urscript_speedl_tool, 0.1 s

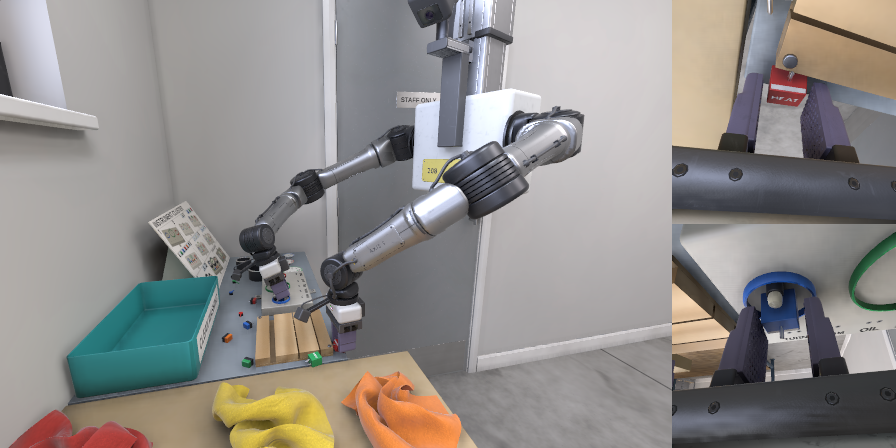R -163 386 827, 34 94 7, -22 1 98, 32. L 12 416 625, 1 100 0, -33 0 94, 33. Base. Camera 1292, 0 22 98, 100 1 0

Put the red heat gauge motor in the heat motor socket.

speedl(in_tool([0.000, 0.000, 0.000, 0.00, 0.00, 0.00]), a=5) # right
rq_move(153) # right
speedl(in_tool([-0.006, 0.001, 0.028, 0.03, 0.07, 0.04]), a=5) # left
rq_move(255) # left
set_base([0.000, 0.000, 0.00])
